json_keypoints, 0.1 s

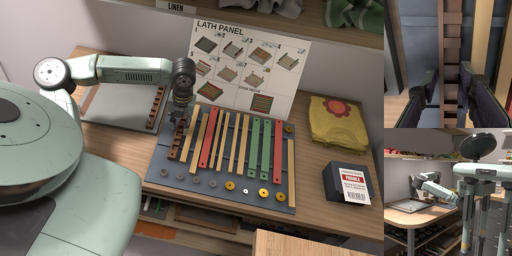R 623 -135 838, 0 0 -100, 9 -100 0, 31. Base. Camera -45 -306 1682, 62 12 -77, 28 -96 8
{"arm": {"points": [623.1, -135.5, 958.0, 620.7, -109.9, 838.0, 625.4, -160.9, 838.0]}, "base": [0.0, 0.0, 0.000]}

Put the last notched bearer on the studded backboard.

{"arm": {"points": [623.1, -136.0, 958.0, 621.4, -118.8, 838.0, 624.6, -152.9, 838.0]}, "base": [0.0, -0.1, -0.001]}
